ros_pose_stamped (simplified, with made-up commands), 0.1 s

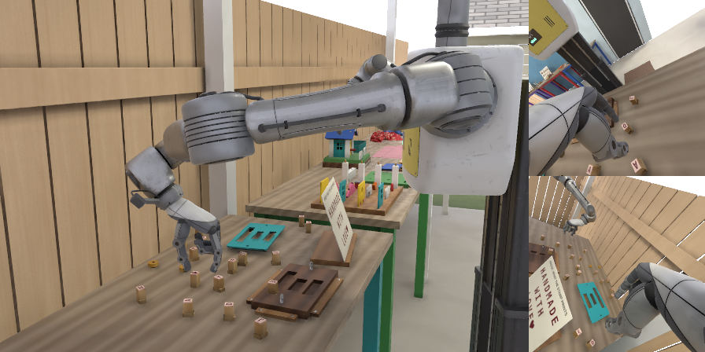R 297 -551 349, 18 10 -98, 85 48 21, 25, tips 14 22 134, 17 79 135, 7 47 80, -11 44 72. L 564 116 131, 0 0 -100, 100 5 0, 25, tips 14 -22 134, 17 -80 136, 6 -47 80, -11 -43 71. Base. Camera 275 1102 543, 15 -97 -21, -99 -15 -1
right_pose: {position: {x: 0.2970, y: -0.5514, z: 0.3494}, orientation: {x: 0.500, y: 0.860, z: 0.090, w: 0.054}}
right_gripper: {position: 0.0246}
right_thumb: {thumb_x: 0.0139, thumb_y: 0.0221, thumb_z: 0.1339}
right_index: {index_x: 0.0166, index_y: 0.0789, index_z: 0.1354}
right_middle: {middle_x: 0.0069, middle_y: 0.0469, middle_z: 0.0803}
right_ring: {ring_x: -0.0106, ring_y: 0.0438, ring_z: 0.0715}
left_pose: {position: {x: 0.5636, y: 0.1158, z: 0.1315}, orientation: {x: 0.690, y: 0.724, z: -0.002, w: 0.000}}
left_gripper: {position: 0.0251}
left_thumb: {thumb_x: 0.0139, thumb_y: -0.0220, thumb_z: 0.1340}
left_index: {index_x: 0.0166, index_y: -0.0797, index_z: 0.1356}
left_middle: {middle_x: 0.0063, middle_y: -0.0468, middle_z: 0.0797}
left_ring: {ring_x: -0.0108, ring_y: -0.0433, ring_z: 0.0708}
base: {forward: 0.0000, left: 0.0000, turn_left: 0.000}

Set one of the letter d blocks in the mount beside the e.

right_pose: {position: {x: 0.2969, y: -0.5546, z: 0.3480}, orientation: {x: 0.500, y: 0.860, z: 0.091, w: 0.053}}
right_gripper: {position: 0.0245}
right_thumb: {thumb_x: 0.0144, thumb_y: 0.0221, thumb_z: 0.1340}
right_index: {index_x: 0.0166, index_y: 0.0791, index_z: 0.1355}
right_middle: {middle_x: 0.0068, middle_y: 0.0476, middle_z: 0.0799}
right_ring: {ring_x: -0.0106, ring_y: 0.0441, ring_z: 0.0712}
left_pose: {position: {x: 0.5635, y: 0.1130, z: 0.1319}, orientation: {x: 0.690, y: 0.724, z: -0.001, w: 0.000}}
left_gripper: {position: 0.0250}
left_thumb: {thumb_x: 0.0143, thumb_y: -0.0219, thumb_z: 0.1341}
left_index: {index_x: 0.0166, index_y: -0.0786, index_z: 0.1356}
left_middle: {middle_x: 0.0063, middle_y: -0.0471, middle_z: 0.0796}
left_ring: {ring_x: -0.0108, ring_y: -0.0439, ring_z: 0.0703}
base: {forward: -0.0219, left: -0.0441, turn_left: 0.058}
